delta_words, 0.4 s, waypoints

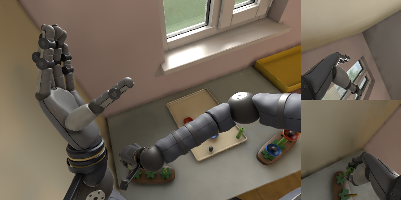R -195 675 201, -16 98 -11, -75 -5 66, 9, tips 15 32 124, 24 57 125, 6 56 125, -10 43 56, -22 42 51. L -106 130 179, 66 -60 45, 75 55 -38, 96, tips 15 12 123, 21 -106 124, 4 -106 125, -13 -107 122, -28 -104 102. Camera 811, -13 78 61, 99 17 0

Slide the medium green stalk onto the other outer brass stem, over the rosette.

R down 44 tipaway 0 close 9t501511497i499496499m499493496r500500500l500500500 L tipaway 0
